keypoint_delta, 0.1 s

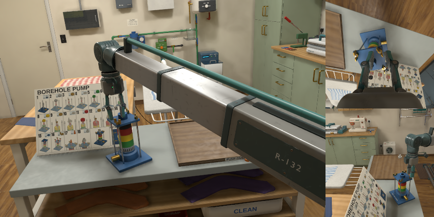R -198 359 949, 0 100 0, -92 0 -40, 31. Camera 581, -3 35 94, 100 8 0

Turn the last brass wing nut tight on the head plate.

R500508500498500503502500497
